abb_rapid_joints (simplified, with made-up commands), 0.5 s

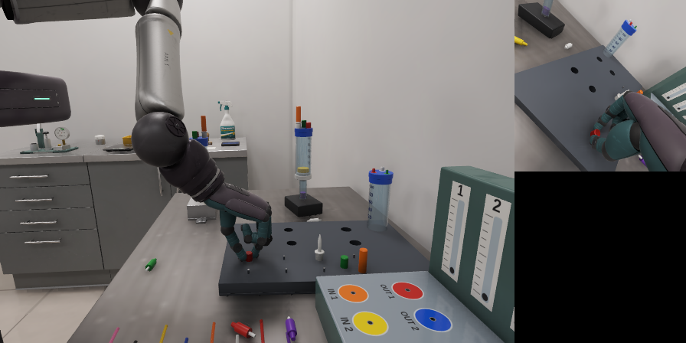R joints -50 82 -42 114 -26 -57 55, 487 116 38, 4 3 -100, 91 42 5, 0, tips 15 35 124, 17 57 126, 7 44 71, -10 40 63, -21 39 57. Torso joints 881. Base. Camera 594 -337 290, -19 95 -23, 98 19 -3
MoveAbsJ [-50.2,82.0,-42.1,113.6,-25.7,-56.8,55.4], v10, fine, tool0;
g_MoveTo 0.0;
Set_thumb [15.0,35.3,124.0];
Set_index [17.1,56.7,125.6];
Set_middle [6.6,43.9,70.5];
Set_ring [-9.8,40.3,62.8];
Set_little [-20.8,39.2,56.5];
Set_torso [881.0];
Set_base [0.0,0.0,0.0];

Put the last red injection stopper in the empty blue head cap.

MoveAbsJ [-49.7,75.2,-46.9,108.6,-40.6,-54.8,59.7], v150, fine, tool0;
Set_thumb [17.0,50.9,118.6];
Set_index [19.0,40.4,119.5];
Set_middle [6.7,43.9,64.6];
Set_ring [-9.7,41.2,57.4];
Set_little [-21.0,40.5,52.6];
Set_torso [882.0];
